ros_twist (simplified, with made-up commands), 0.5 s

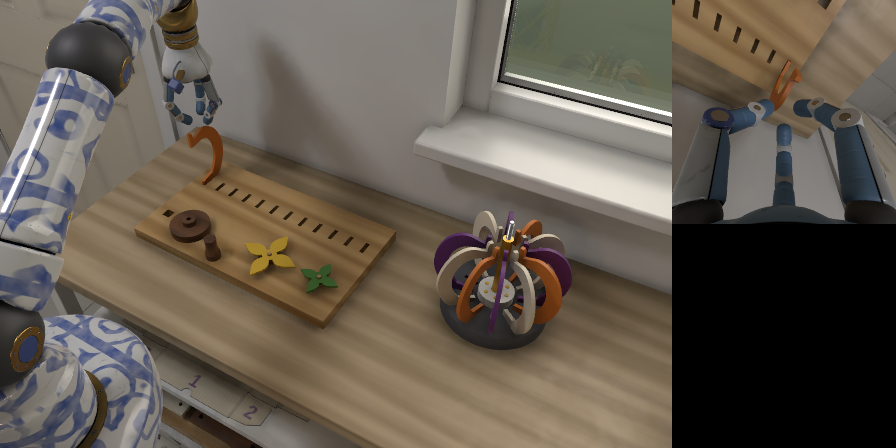R 639 230 172, 2 0 -100, 0 100 0, 25, tips 0 -21 147, 17 10 146, -17 10 147. Base. Camera -83 -531 816, 62 39 -68, 52 -86 -2

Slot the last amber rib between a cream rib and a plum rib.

twist: {linear: {x: 0.003, y: -0.004, z: -0.056}, angular: {x: 0.00, y: 0.00, z: -0.01}}
gripper: {position: 0.008}
thumb: {thumb_x: 0.000, thumb_y: 0.017, thumb_z: 0.000}
index: {index_x: -0.014, index_y: -0.009, index_z: 0.000}
middle: {middle_x: 0.014, middle_y: -0.008, middle_z: 0.000}
cmd_vel: {linear: {x: 0.000, y: 0.000}, angular: {z: 0.000}}
